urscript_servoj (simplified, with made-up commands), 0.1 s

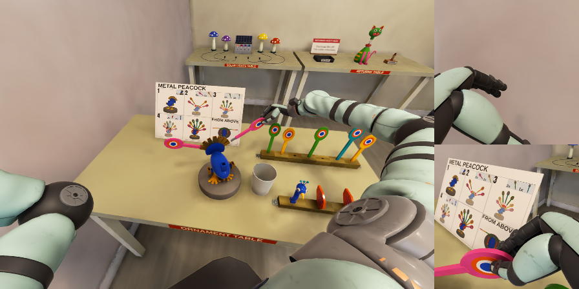R joints 26 88 -39 77 154 -42 8, 494 -487 249, 19 69 -69, 96 -28 -2, 2, tips 13 31 104, 19 44 106, 4 46 104. L joints 79 -10 48 131 -31 -98 89, 407 447 570, 94 29 -20, 32 -93 17, 81, tips 13 10 103, 18 -89 104, 3 -89 105. Torso joints 447. Base. Head -28 43. Camera 66 -42 653, 65 -35 -68, -47 -88 0
right: servoj([0.4470, 1.5434, -0.6739, 1.3481, 2.6832, -0.7318, 0.1390])
right: rq_move(250)
right: set_thumb([0.013, 0.031, 0.104])
right: set_index([0.019, 0.044, 0.106])
right: set_middle([0.004, 0.046, 0.104])
left: servoj([1.3755, -0.1737, 0.8460, 2.2895, -0.5464, -1.7052, 1.5464])
left: rq_move(0)
left: set_thumb([0.013, 0.010, 0.103])
left: set_index([0.018, -0.089, 0.104])
left: set_middle([0.003, -0.089, 0.105])
set_torso([0.447])
set_base([0.000, 0.000, 0.0000])
set_head([-0.4904, 0.7444])

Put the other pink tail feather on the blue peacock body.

right: servoj([0.4122, 1.5302, -0.6304, 1.3621, 2.6496, -0.7082, 0.1620])
right: rq_move(255)
right: set_thumb([0.015, 0.043, 0.099])
right: set_index([0.017, 0.035, 0.103])
right: set_middle([0.004, 0.042, 0.103])
left: servoj([1.3740, -0.1743, 0.8460, 2.2883, -0.5465, -1.7038, 1.5475])
